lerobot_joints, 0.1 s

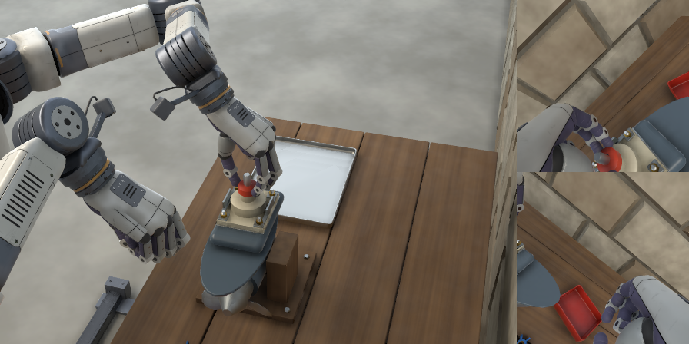R joints 107 41 -78 126 -104 101 -94, 460 -117 295, 0 0 -100, 100 -9 0, 5, tips 18 33 107, 18 61 108, 6 44 74, -10 40 66, -22 39 60. L joints 95 41 -76 112 69 -84 55, 542 99 258, 0 0 -100, -96 27 0, 25, tips 15 -26 124, 23 -66 125, 6 -66 125, -10 -40 62, -21 -40 56. Torso joints 602. Base. Camera 767 -799 1012, -18 76 -62, 98 20 -3
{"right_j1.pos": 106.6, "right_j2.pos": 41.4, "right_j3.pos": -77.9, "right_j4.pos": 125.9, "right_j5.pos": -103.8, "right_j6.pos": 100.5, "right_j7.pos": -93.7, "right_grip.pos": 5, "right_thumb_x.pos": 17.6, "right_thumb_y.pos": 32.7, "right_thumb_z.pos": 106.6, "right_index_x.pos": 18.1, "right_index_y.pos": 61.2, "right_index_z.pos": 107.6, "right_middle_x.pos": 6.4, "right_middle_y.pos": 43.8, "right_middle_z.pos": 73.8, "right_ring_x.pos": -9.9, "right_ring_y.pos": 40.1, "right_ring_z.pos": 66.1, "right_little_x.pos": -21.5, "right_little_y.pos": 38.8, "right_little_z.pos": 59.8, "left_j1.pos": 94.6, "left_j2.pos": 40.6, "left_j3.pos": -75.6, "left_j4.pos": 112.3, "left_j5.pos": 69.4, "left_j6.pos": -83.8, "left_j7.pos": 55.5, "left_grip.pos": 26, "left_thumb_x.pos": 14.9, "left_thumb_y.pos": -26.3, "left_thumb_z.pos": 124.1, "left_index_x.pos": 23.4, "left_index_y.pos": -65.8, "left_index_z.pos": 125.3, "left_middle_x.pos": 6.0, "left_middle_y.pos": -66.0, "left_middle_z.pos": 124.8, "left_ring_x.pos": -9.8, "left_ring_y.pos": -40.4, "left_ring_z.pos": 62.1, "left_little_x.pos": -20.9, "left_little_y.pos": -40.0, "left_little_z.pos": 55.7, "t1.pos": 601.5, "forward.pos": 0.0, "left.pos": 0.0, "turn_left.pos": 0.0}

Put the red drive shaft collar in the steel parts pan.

{"right_j1.pos": 106.6, "right_j2.pos": 41.4, "right_j3.pos": -77.9, "right_j4.pos": 125.9, "right_j5.pos": -103.8, "right_j6.pos": 100.5, "right_j7.pos": -93.8, "right_grip.pos": 5, "right_thumb_x.pos": 17.4, "right_thumb_y.pos": 32.5, "right_thumb_z.pos": 106.7, "right_index_x.pos": 17.4, "right_index_y.pos": 61.1, "right_index_z.pos": 107.9, "right_middle_x.pos": 5.5, "right_middle_y.pos": 43.9, "right_middle_z.pos": 74.5, "right_ring_x.pos": -10.2, "right_ring_y.pos": 40.1, "right_ring_z.pos": 65.7, "right_little_x.pos": -21.3, "right_little_y.pos": 38.8, "right_little_z.pos": 59.9, "left_j1.pos": 94.6, "left_j2.pos": 40.6, "left_j3.pos": -75.6, "left_j4.pos": 112.2, "left_j5.pos": 69.4, "left_j6.pos": -83.8, "left_j7.pos": 55.5, "left_grip.pos": 10, "left_thumb_x.pos": 15.3, "left_thumb_y.pos": -34.2, "left_thumb_z.pos": 122.3, "left_index_x.pos": 23.0, "left_index_y.pos": -60.3, "left_index_z.pos": 124.3, "left_middle_x.pos": 6.0, "left_middle_y.pos": -62.1, "left_middle_z.pos": 123.7, "left_ring_x.pos": -9.8, "left_ring_y.pos": -40.3, "left_ring_z.pos": 59.2, "left_little_x.pos": -20.7, "left_little_y.pos": -40.0, "left_little_z.pos": 54.6, "t1.pos": 601.5, "forward.pos": -0.1, "left.pos": 0.0, "turn_left.pos": 0.0}
